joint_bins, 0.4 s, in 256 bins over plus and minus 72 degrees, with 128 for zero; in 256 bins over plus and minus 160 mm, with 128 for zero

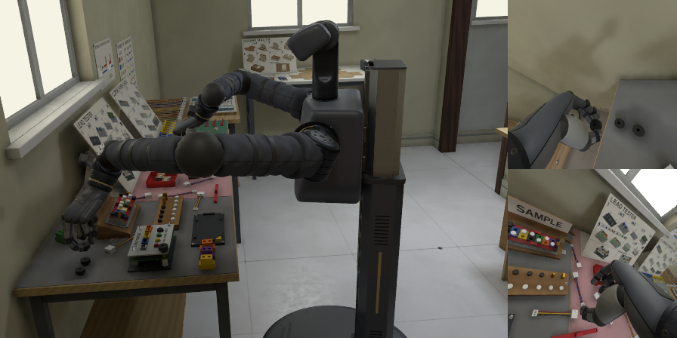R joints 103 30 -87 119 -112 100 -81, 486 -76 163, 0 0 -100, 97 -25 0, 29, tips 15 16 124, 15 78 126, 6 43 74, -10 40 66, -22 39 60. L joints 114 50 -121 91 -112 83 -79, 605 394 98, 1 -1 -100, -49 -87 0, 17, tips 15 -30 124, 24 -61 126, 6 -63 125, -10 -41 59, -21 -39 54. Torso joints 533. Base. Camera 9 1351 659, 17 -92 -35, -99 -17 -4

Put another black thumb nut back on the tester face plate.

128 128 128 128 128 128 128 78 128 128 128 128 128 128 128 128 128 128 128 128 128 128 128 122 111 131 108 159 167 194 7 128 128 128 128 128 128 128 128 128 128 128 127 128 127 127 129 128 128 128
